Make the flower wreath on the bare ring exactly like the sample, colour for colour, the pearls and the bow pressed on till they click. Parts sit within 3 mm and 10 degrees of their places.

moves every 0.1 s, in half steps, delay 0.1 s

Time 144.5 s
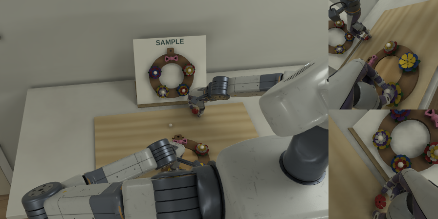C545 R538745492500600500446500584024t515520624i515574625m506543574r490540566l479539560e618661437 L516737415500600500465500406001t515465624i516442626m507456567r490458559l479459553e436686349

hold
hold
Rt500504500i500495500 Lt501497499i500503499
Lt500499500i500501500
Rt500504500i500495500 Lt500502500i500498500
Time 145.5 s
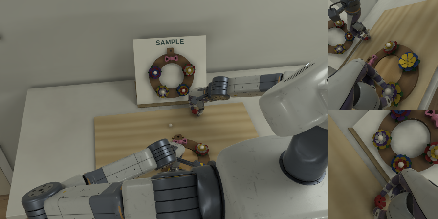C545 R538745492500600500446500584014t515525624i515566626m506543574r490540566l479539560e618661437 L516738415500600500465500406006t515469624i516439625m507456567r490458559l479459553e436686349

L501496502t500501500
Rt500503499m500500497r500500498l500500498 L501490502
Rr500500498 L501484502m500500502r500501503l500501502
L500484500i500501500m499499503r500502503l500502503
L500488500m499499504r500502504l501502503
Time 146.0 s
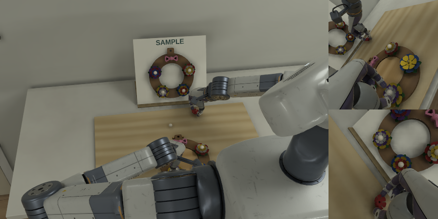C545 R538745492500600500446500584014t515525624i515565625m507544571r490540563l479540557e618661437 L516735416500600500465500406008t515469624i515436625m507456568r490459561l478461555e436685350

L500494500r500501503l501501503
Lm500500502
Lm500500502r500500502
Ll500499501
Lt500496500i501505500m500501503r500499502l500499502
hold
Lt500496500i501505500
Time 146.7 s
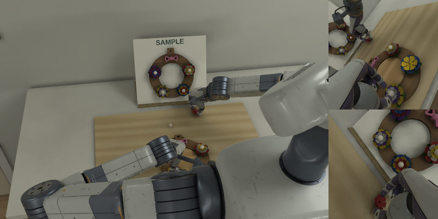C545 R538745492500600500446500584014t515525624i515565625m507544571r490541563l479539557e618661437 L516734416500600500465500406005t515468624i516440626m506456574r490460566l479461559e436685350

Lt500496500i500505500
Lt500496500i500505500
Lt499496500i500505500
Lt500496500i501505500
Lt500496500
